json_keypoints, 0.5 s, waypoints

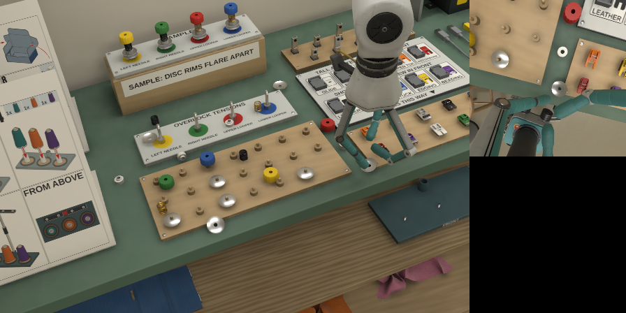R 56 -514 28, 0 0 -100, -99 12 0, 8, tips 0 0 200, 13 8 146, -14 8 146. Base. Camera 368 112 732, -10 -71 -70, -97 22 -9
{"arm": {"points": [55.6, -513.8, 148.1, 69.8, -515.8, 28.1, 41.6, -512.4, 28.1], "thumb": [0.0, -0.3, 199.8], "index": [13.4, 7.7, 146.3], "middle": [-13.7, 8.1, 146.0]}, "base": [0.0, 0.0, 0.000]}

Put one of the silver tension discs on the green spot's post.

{"arm": {"points": [81.4, -520.8, 169.2, 95.7, -522.7, 49.2, 67.2, -519.2, 49.2], "thumb": [0.0, 0.0, 199.8], "index": [13.5, 7.7, 146.2], "middle": [-13.8, 8.2, 145.9]}, "base": [0.0, 0.1, 0.000]}
